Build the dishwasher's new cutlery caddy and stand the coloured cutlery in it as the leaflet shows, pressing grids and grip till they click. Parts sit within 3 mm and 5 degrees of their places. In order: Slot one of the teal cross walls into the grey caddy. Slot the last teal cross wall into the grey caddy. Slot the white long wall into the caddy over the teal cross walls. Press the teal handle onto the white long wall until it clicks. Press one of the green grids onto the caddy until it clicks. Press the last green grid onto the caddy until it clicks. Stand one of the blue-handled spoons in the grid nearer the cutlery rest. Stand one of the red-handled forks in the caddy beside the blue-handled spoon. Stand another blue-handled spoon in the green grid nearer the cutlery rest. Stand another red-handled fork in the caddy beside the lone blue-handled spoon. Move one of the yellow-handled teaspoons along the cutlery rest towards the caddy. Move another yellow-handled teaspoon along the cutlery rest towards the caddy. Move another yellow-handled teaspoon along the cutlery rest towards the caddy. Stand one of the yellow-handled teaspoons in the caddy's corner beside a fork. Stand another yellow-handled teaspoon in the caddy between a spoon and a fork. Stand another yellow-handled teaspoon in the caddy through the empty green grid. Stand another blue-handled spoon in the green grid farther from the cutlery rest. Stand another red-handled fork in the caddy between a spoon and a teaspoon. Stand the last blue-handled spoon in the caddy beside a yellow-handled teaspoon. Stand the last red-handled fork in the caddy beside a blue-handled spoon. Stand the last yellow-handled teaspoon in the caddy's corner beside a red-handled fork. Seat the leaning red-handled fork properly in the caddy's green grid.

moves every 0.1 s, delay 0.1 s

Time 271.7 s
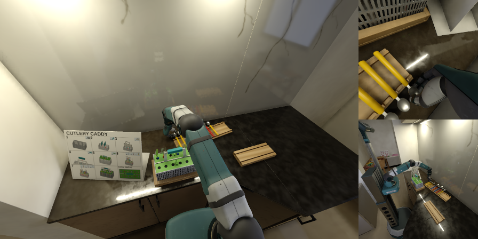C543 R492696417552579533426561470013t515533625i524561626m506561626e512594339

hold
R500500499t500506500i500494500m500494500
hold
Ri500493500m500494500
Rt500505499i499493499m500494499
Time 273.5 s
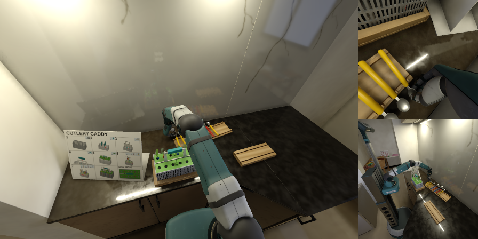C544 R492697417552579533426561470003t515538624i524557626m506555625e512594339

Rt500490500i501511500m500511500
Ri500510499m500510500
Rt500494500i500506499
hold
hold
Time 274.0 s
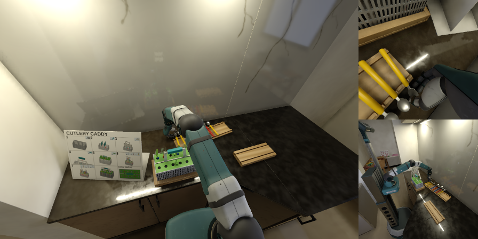C543 R492697417552579533426561470022t515529624i524566625m506566625e512594339

Rt500504500i500496500m501496500
hold
Ri500496500m500496500
Ri499500500m500499500
Rt501506498i499498499m500498499
Rt500501500i499500500m500499500
Rt501505499i500498500m500498500
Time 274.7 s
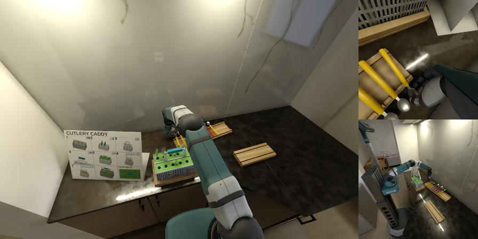C543 R492697417552579533426561470012t515535624i523562625m507561625e512594339

Rt501506498i500497499m500497499
Rt501508498i500496499m500496499
Rt499496501i500500501m500501501
Rt499493502
Rt499492502
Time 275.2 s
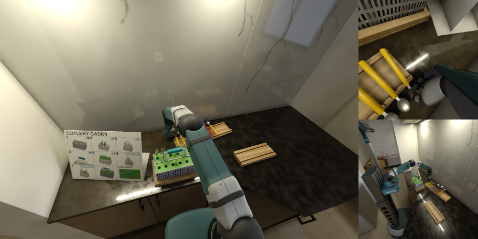C543 R492697417552579533426561470009t515536624i523560625m507560625e512594339

Rt500502501i500495500m500495500
hold
Rt500506500i500494500m500494500
Rt500506500i500494500m500494500
Rt500502500i500499500m500499500
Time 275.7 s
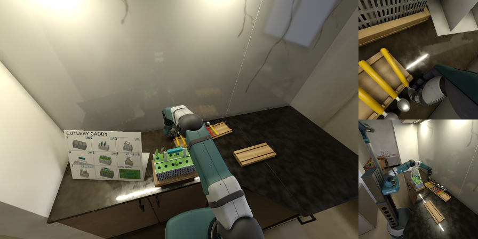C543 R492697417552579533426561470002t515537625i524556626m507554626e512594339

Rt500505498i499497498m500499498
Rt501510496i499496497m499498497
Rt501511496i499495498m499496498
Ri499494498
hold
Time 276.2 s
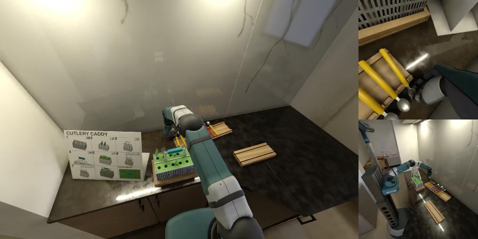C543 R492697417552579533426561470000t515539624i524555625m506553625e512594339

hold
hold
R501501500t500505498i499497499m500498499
R501501501500501500500t500501500i500499500m500499500
Rt500498500i500502500m500502500
R500500500t500496500i500504500m500505500
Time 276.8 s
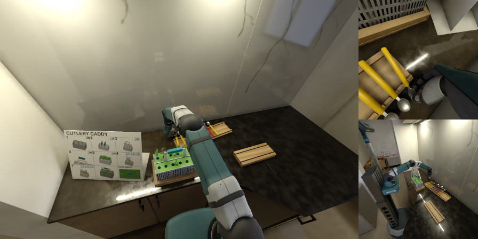C543 R492697417552579533426561470002t515538625i524556626m506554625e512595339

Rt500490500i501511500m500512500
Rt500490500i500509500
Rt500493500
Rt500498500
hold
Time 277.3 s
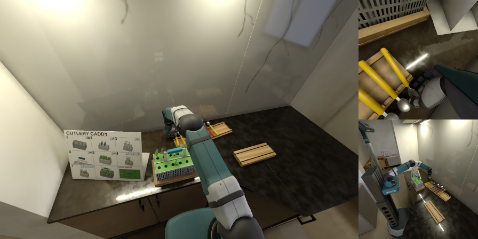C543 R492697417552579533426561470023t515528625i524566626m506566625e512595339

Rt500505500i500495500m500495500
Rt500506499i500497499m500498499
Rt500504500i500495500m500496500
Rt500504499i500498499m500499499
Rt500501500i500498500m500498500
Rt500503499
Rt500498500i500501500m500501500
Rt500502500i500499500m500499500
Rt501506498i499497499m500498499
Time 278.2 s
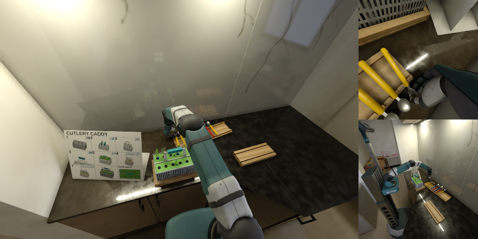C543 R492697417552579533426561470011t515534624i524560625m506561625e512595339

R501501500t501509498i499496499m500496499
Rt500497501i500501501m500500501
R502502501
R502502501i501503501m500497501
hold
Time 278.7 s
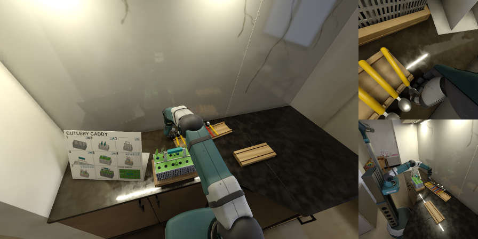C543 R493698417552579533426561470011t515534624i524561626m506560625e512595339

Ri500501500m500495500
Rm500495500
Rm500495500
Rt500503499i500498499m500500499
Rt500507498i500496499m500499498
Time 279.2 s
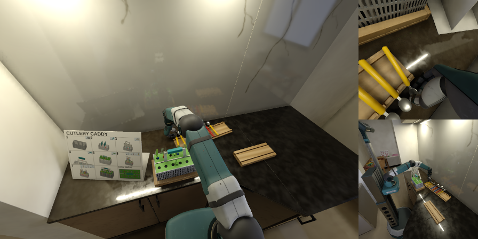C543 R493698417552579533426561470009t515533624i524561625m506553625e512595339

Rt501511497i499494498m500498498
hold
Rm500496498
Rm500495498
Rt500506498
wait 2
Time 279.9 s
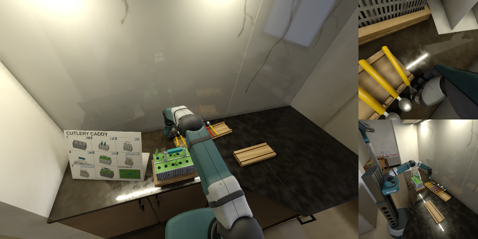C543 R493698417552579533426561470002t516538623i523557624m507553625e512595339

R500491500
R500482499
R500477499
R500478500
R500486500
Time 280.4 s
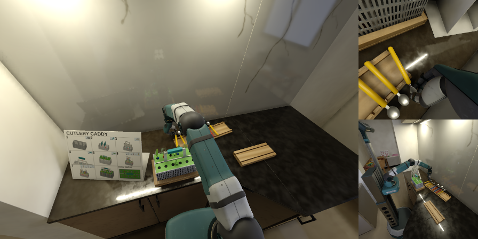C543 R493689417552579533426561470002t516538623i523557624m507553624e512589338

hold
hold
hold
R500488499
R500475496500499500500
R500467488500496500500
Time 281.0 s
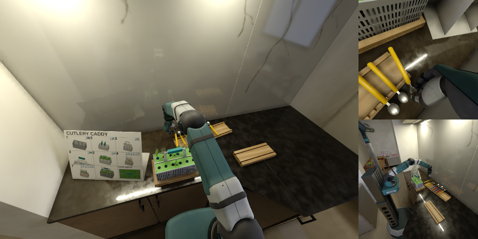C544 R493684417552579533426561470002t516538623i523557624m507553624e513585336

R500467480501494500500
R502475474503493501500
R503488472506492501500
R503512481510493503500
R502532493512496504500
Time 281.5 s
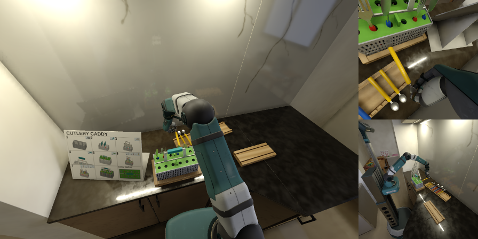C543 R493673406545577546429562466002t516538623i523557624m507553624e515566325

R502533494510498504500
R501523489508498503500
R495505485504497502500
R488489486501497501500
R486477488500501502500
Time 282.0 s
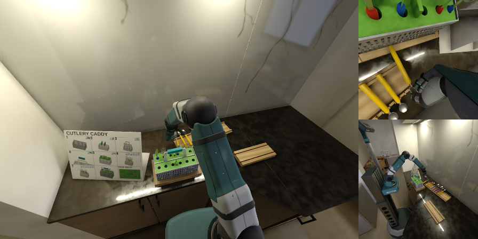C543 R492683400539571559428563471002t516538623i523557624m507553624e514563322

R486469488500505503500
R489465487500508504500t498506498
R492465485500509505500
R494466483500510505500t498505499m499497499
R496467480500511506500t499506498i500497499
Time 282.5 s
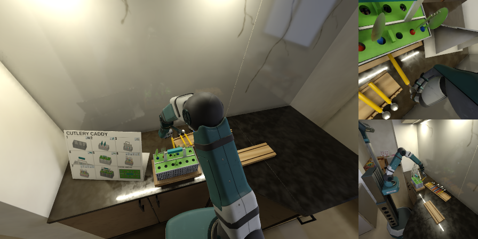C544 R486665393540573555420558481002t516538623i523558624m507552624e517551310

R497468477500511506500
R498471475500511506500i500496499
R500474472499512507500
R501476473499511507500
R502472489501509506500
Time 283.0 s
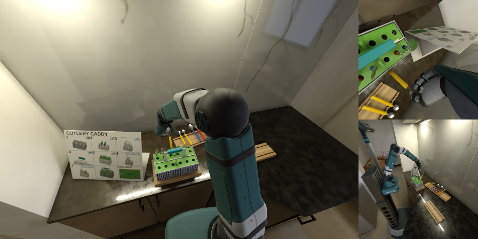C543 R485649379542578546412547500001t516538623i524557624m506552624e523540294

R504469506504507505500
R509478512506508506500t499504499i499498500
R515488511507511508500t499503499i499499500m500498499
R523492508506513508500
R529492505505513507500
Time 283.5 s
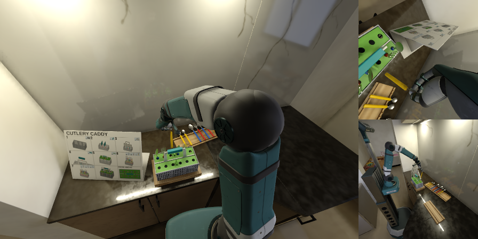C543 R490638381540579546408534520002t515538624i523557625m506552624e529537287

R532493501506513507500
R533494498506513508500
R533493497506513507500
R532493496506512507500
R528496494506510506500
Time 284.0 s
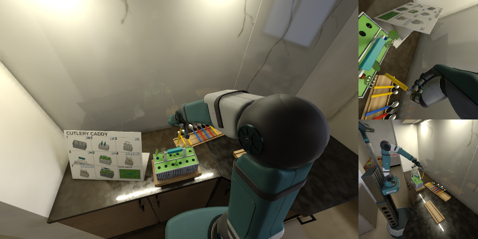C543 R507634380540580545413518545002t515538624i523557625m506552624e535534277

R523499492504508504500
R517502491502505502500
R510504491501503501500
R505503494
hold
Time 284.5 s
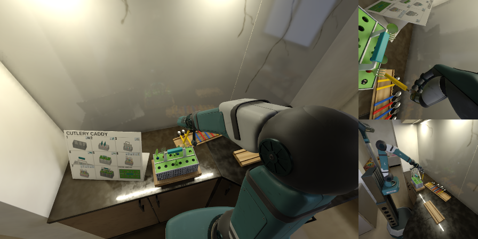C543 R515635376539580545417509556002t515538624i523557625m506552624e538533272

hold
hold
hold
hold
R500500500501500500500
hold
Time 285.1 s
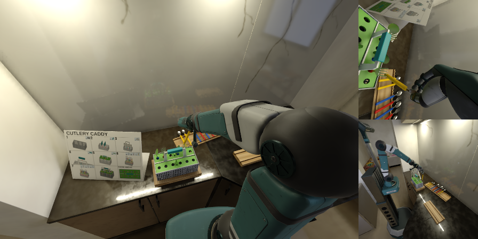C543 R516635375540580545417509556002t515538624i523557625m506552624e538533272

hold
R509500507500503500500
R517501513500505500500
R517502513500505500500
R514501510500503500500
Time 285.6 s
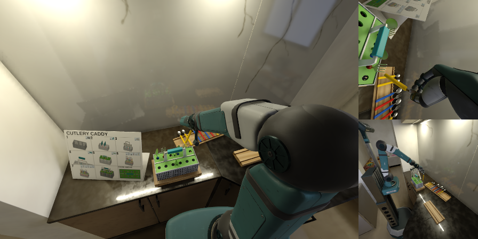C544 R520635379541580544420509559002t515538624i523557625m506552624e538533274

R508500505500502499500
hold
hold
hold
hold
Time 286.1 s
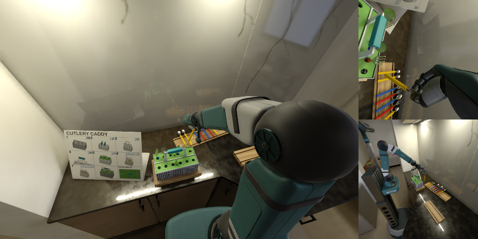C543 R523635381543580543421509561002t515538624i523557625m506552624e538533276

hold
hold
R499498505500500500500
R498497509
R498498509
R498498506
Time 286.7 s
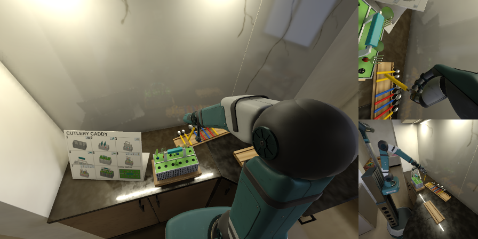C544 R523635384543580543421509561002t515538624i523557625m506552624e537534277

R499498503
R500499501
hold
hold
hold
hold
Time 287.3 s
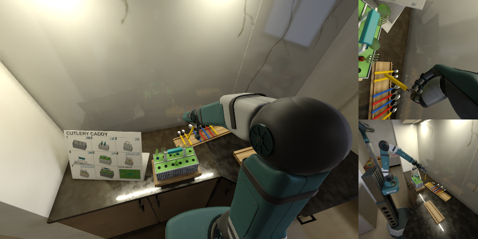C543 R522634384543580543421509561002t515538624i523557625m506552624e537534278

hold
R499492497501498499500
R497487493501496497500
R494497488501492494500
R492511486501489492500
R491510489502489492500
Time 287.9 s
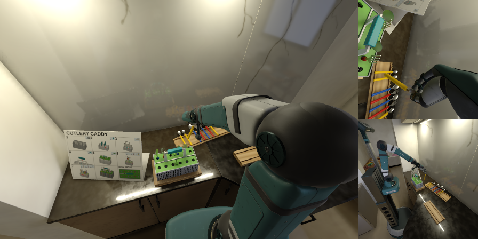C543 R521632381544576548417514554002t515538624i523557625m506552624e538533274

R493503492502490493500
R497502490501494496500
R499505489500497498500
R500504493
hold
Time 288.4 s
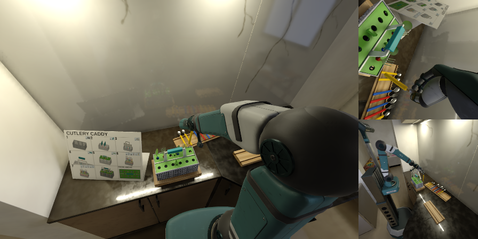C543 R518635376544571555412521543002t515538624i523557625m506552624e538533271

R500500500
hold
hold
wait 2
R502501489
R503502478
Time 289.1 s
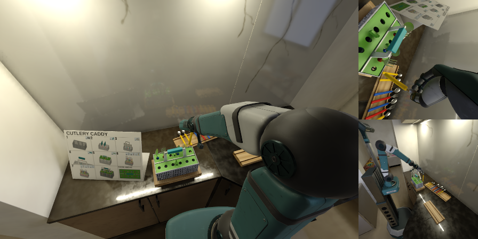C544 R518636375544571555412521543002t515538624i523557625m506552624e538533270

R503504479
R502506486500499500500t498504499i500498499
R501505494
R501501499500500500500
hold
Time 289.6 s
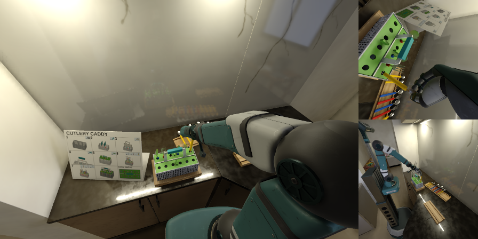C544 R519638367543571556412521543002t515537624i523556624m506552625e539532265

hold
R500500500
hold
hold
R499500498
R499501497
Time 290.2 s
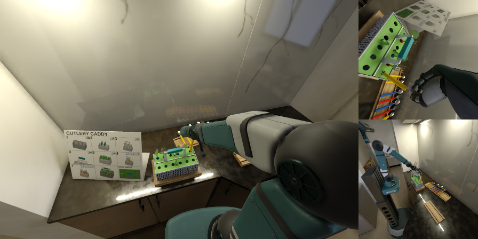C544 R519638367543571556412520543002t515537624i523556624m506552625e539532265

R499502499
R499504502
R499505504
R500505504
R500505502
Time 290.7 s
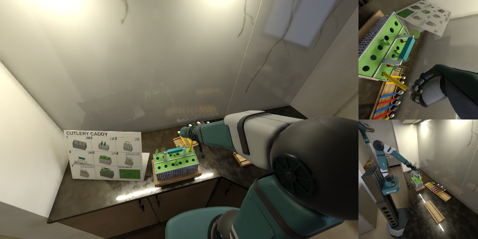C543 R519640368543571556412520543002t515537624i523556624m506552625e539533268

R499505500
hold
hold
hold
hold
hold
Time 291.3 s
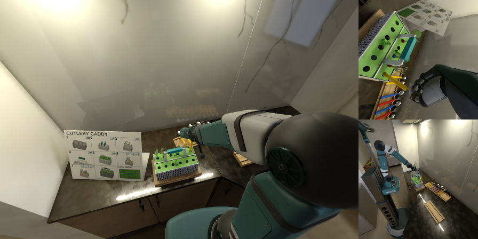C543 R519641368543571556412520542002t515537624i523556624m506552625e538533269

R499503499498503502500t500504499
R498507498495506505500
R496509498494507506500
R496510499493508507500
R496510499492509507500
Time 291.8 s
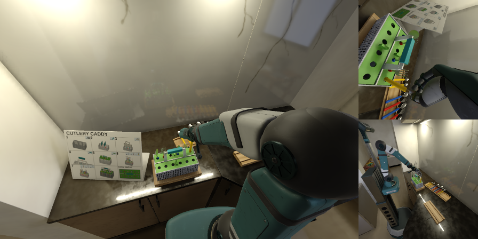C543 R517645367542579545415517550001t515538624i523556624m506552625e537533272

R496510499493510507500
R497510499493510507500
R497510499493510506500
R498511499493510506500
R498511499493510506500
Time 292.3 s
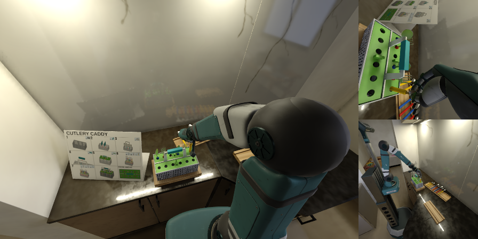C543 R516652365537590523425514565001t515538624i523555624m506552625e536534279

R498510500494510506500
R499510500494510506500
R500510500493511505500
R500510501493511505500
R500510501494511505500
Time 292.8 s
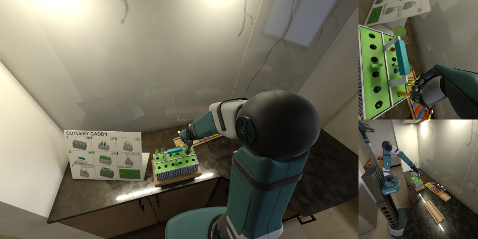C543 R515657365531595506437516576001t515538624i523555624m506552624e534536285

R500511501495510504500
R501512501497506503500
R501513500
R501509500500501500500
hold
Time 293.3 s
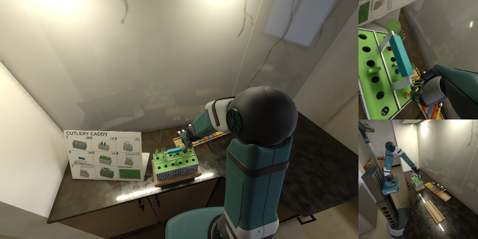C544 R516664365527596498444517581001t515538624i523555624m506552624e533538291

hold
hold
R500499498
R500500498
R499502498500500500500
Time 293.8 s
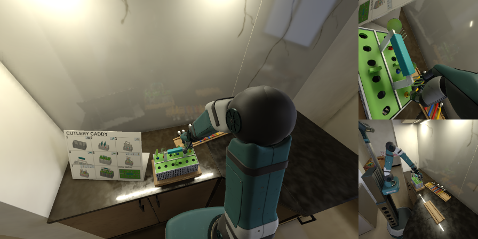C543 R516664364527596498444517581001t515538624i523555624m506552624e533538291

R499504499
hold
Rt500505498
Rt500506498i500499500
Rt500507498m500497499
Rt500505499
Rt500502500m500499500
Rt500499500i500501500m500501500
Rt500497500i500503500m500503500
hold
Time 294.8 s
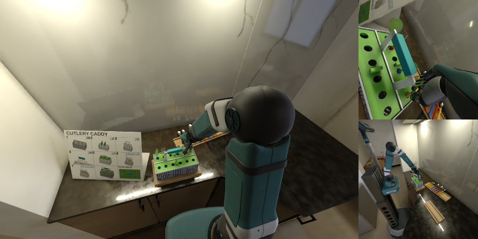C543 R515664364527596498444517581003t515536624i523556624m506553624e533538292

R500501500i500501500
R500498500i500499500
R500487500i500500501m500504501
R500477501500499499500t500499500i500502501m500505501
R497478507499495497500
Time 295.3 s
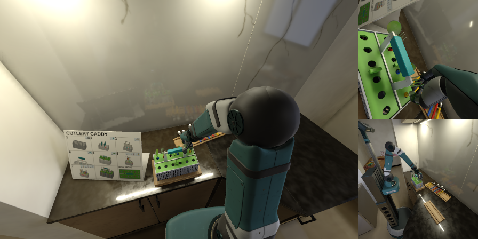C543 R515659364528596499444517581008t515535624i523558625m506557625e534536288

R493486515498491495500t500494500i500507500m500507500
R491499521497487493500t500491500i500510500m501509500
R490510522497485492500
R490514523497485492500
R491514523497485493500m500502500
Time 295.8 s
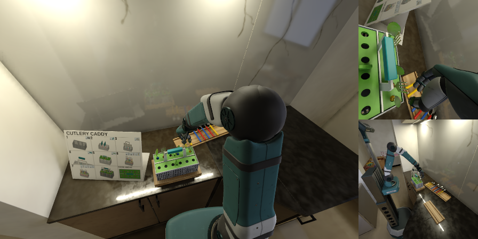C543 R511659375540592502429529564027t515526624i523568625m507567625e530541297

R491514524497485493500
R491513524497484493500
R491513524497484493500
R492514524497484494500
R492515525497484494500
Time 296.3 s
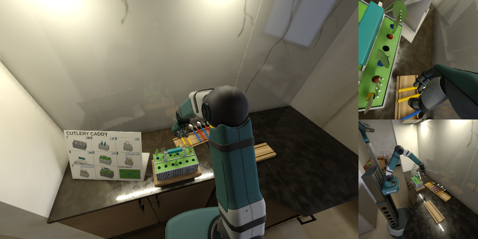C543 R507667389550586509418543538028t515525624i523568625m507568625e525550312

R492517525497484494500
R492518525497484495500
R492518525497484495500
R492518525497484495500
R493517524496484495500
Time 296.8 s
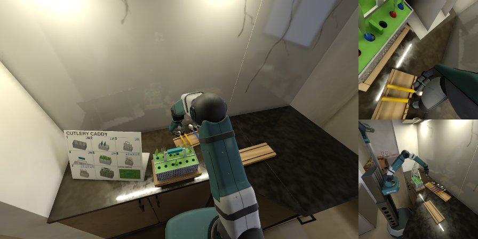C543 R503676403555581520416554509028t515525624i523568625m507568625e520565326

R493514522496484495500
R493512522497484496500
R494509521497484496500
R495508519496484496500
R496511516496486497500
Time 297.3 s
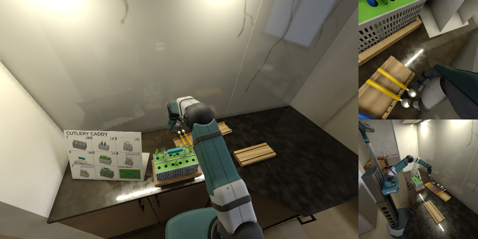C543 R499683415553579530423560479028t515525624i523568625m507568625e516581335

R496514513497489498500
R498514508499493499500
R500513504500497500500
R500508502500499500500
hold
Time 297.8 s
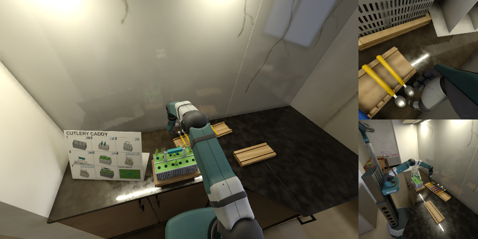C543 R498689420551579534428561468028t515525624i523568625m507568625e515591339

hold
hold
hold
R501507500500501500500
R502513499501502500500
R502515500
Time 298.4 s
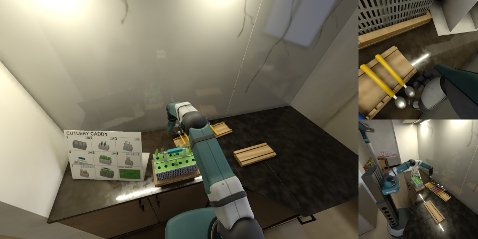C544 R499692420552579533427561469028t515525624i523568625m507568625e515592339

R501514500500501500500
R502511500
R503507501
R503503502
R503500502500501500500t500504500i500496500m500495500
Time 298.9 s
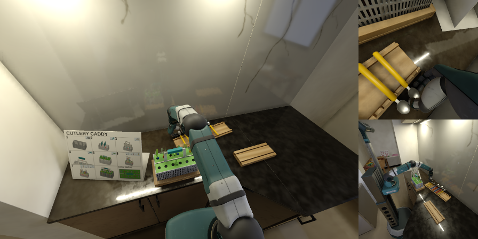C543 R500697420552579533427561470028t515525624i523568625m507568625e515596341

R503500501
R503500501t500504500
Rt500504500i500496500m500496500
hold
Rt500503500i500496500
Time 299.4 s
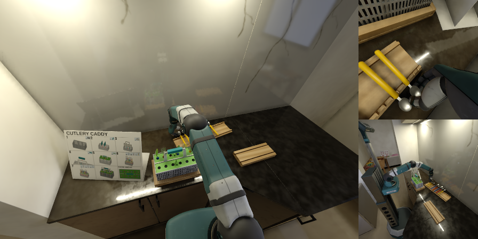C543 R501697421552579532426561471015t515531624i523562625m507561625e516596341

Ri500499500
Rt500505499i500498500m500497499
Rt500501500i501500500m500499500
Rt500504499i500498499m500498499
Rt500502501i500496501m500496501
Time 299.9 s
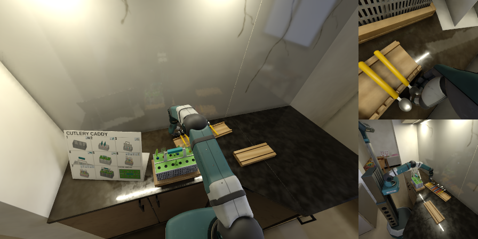C543 R501697421552579532426561471011t515534624i524560625m507560625e516596341

Ri500497501
Rt500502501i500496501m500496501
Rt500504500i500493499m500494499
Rt500505500m500494500
Rt500503499i500498499m500499499
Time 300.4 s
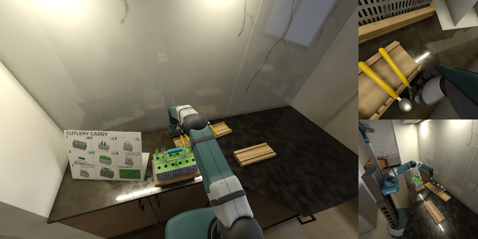C543 R501697421552579532426561471003t515536625i524555626m507553626e516596341

Rt500507498i499498499m500499499
Rt501511495i498496498m499498497
Rt501511496m499496498
Ri499494498m499495498
hold
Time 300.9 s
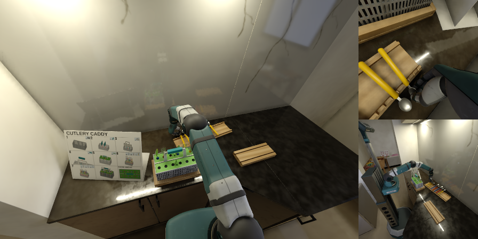C543 R501697421552579532426561471001t515538624i524555625m506554625e516596341

hold
R500491499
R500482499
R500477500
R500478500
